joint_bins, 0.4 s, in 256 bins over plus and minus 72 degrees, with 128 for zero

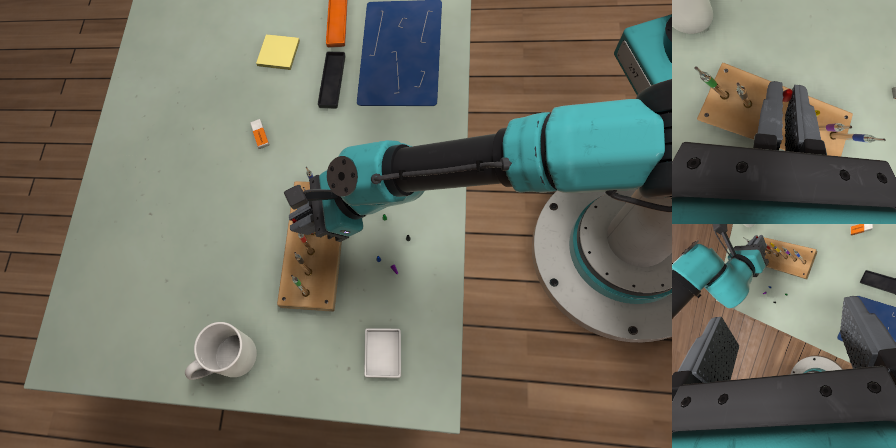R joints -18 5 106 -16 30 -161, 588 -209 1261, 64 33 -70, 16 -94 -30, 94. L joints -15 54 73 96 -18 73, 825 16 952, 79 -10 -60, -13 -99 0, 8. Camera 732 385 1783, 5 -39 -92, -96 25 -15

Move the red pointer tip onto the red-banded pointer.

128 128 128 128 128 128 255 128 130 128 123 128 133 0
